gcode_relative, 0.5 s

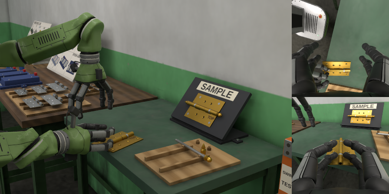R 410 -73 37, 94 30 -18, 31 -95 1, 13, tips 18 -14 147, 18 15 147, -18 14 146, -18 -15 147. L 431 70 72, 0 0 -100, 96 28 0, 104, tips 18 60 147, 18 -60 147, -18 -60 147, -18 60 147. Base. Camera 25 -913 415, 50 82 -28, 85 -53 0

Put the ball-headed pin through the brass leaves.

T1 G91 G1 X0.7 Y-23.0 Z33.8 A0.3 B0.5 C0.0 S12.5
T2 G91 G1 X0.0 Y0.0 Z0.0 A0.0 B0.0 C0.0 S104.6
